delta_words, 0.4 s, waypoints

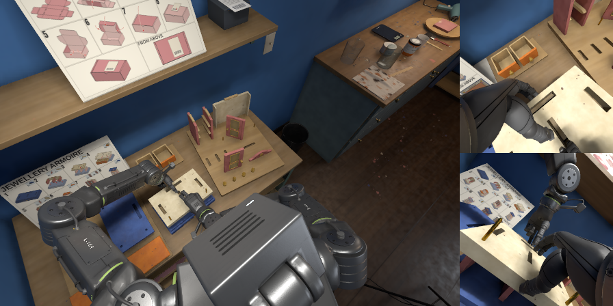R -148 928 327, -36 85 38, -55 -52 65, 60, tips 12 1 104, 19 74 105, 6 73 105, -8 34 56, -18 33 50. L -215 927 397, 49 83 -28, 47 -52 -71, 64, tips 13 -1 104, 19 -77 105, 5 -78 105, -8 -34 56, -18 -33 50. Base. Camera 1069, 3 85 53, 100 -4 0

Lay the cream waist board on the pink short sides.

R left 3 down 9 away 4 tipaway 1 tipleft 1 close 15t502530497i500500500m500500500r500500500l500500500 L right 6 down 12 near 5 tipnear 1 tipright 1 close 15t500500500i499518499m500515498r500500500l500500499 B500500500
